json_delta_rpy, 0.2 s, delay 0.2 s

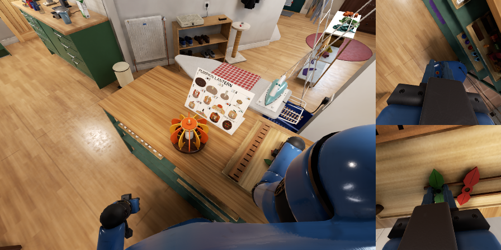R 300 -603 886, 0 0 -100, 58 -82 0, 26. L 322 172 948, 37 -7 -93, -18 -98 0, 22. Base. Camera 101 -22 1741, 58 -18 -80, -30 -95 0

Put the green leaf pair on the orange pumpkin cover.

{"right": {"position": {"x": 5.1, "y": 5.5, "z": 17.5}, "grip": 0.00}}
